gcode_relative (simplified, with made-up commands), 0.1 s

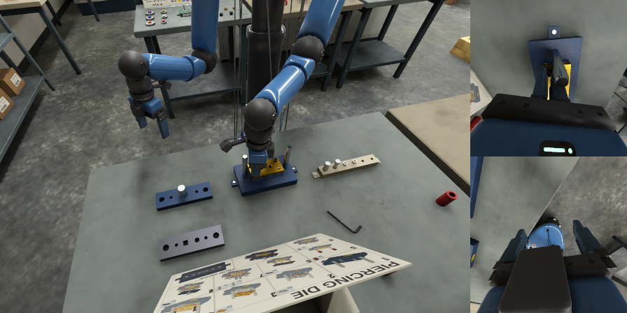R 428 -416 117, 6 -4 -100, -50 -87 0, 94. L 577 -70 76, 0 0 -100, -100 0 0, 11. Base. Camera 989 -113 645, -64 -3 -77, -2 100 -3

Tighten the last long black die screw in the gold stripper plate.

T2 G91 G1 X0.0 Y0.0 Z0.0 A0.0 B0.0 C-11.0 S0.0
